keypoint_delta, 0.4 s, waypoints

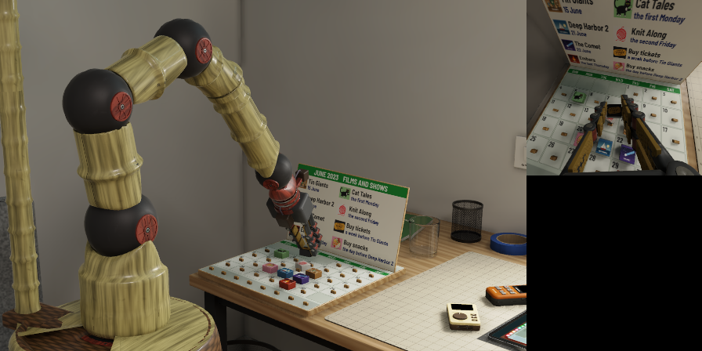R 102 701 1997, 29 79 54, 87 1 -49, 29. Base. Camera 785, 0 26 97, 100 1 0

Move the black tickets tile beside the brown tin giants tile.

R526521494550494486522494478 B500500500
